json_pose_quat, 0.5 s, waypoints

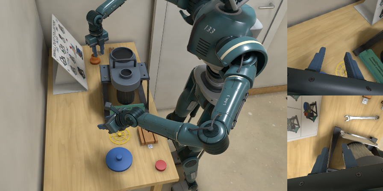R 527 -288 223, -4 -1 -100, -89 -45 4, 32. L 550 153 186, 51 -51 -69, -71 -71 0, 45. Base. Camera 598 860 1084, -20 -67 -72, -97 22 6
{"right": {"position": [0.527, -0.288, 0.223], "rotation": [0.014, 0.853, -0.522, -0.013], "gripper": 0.032}, "left": {"position": [0.550, 0.153, 0.186], "rotation": [0.151, 0.850, -0.351, 0.362], "gripper": 0.045}, "base": [0.000, 0.000, 0.000]}

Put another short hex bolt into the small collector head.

{"right": {"position": [0.460, -0.449, 0.131], "rotation": [0.005, 0.940, -0.342, -0.005]}}
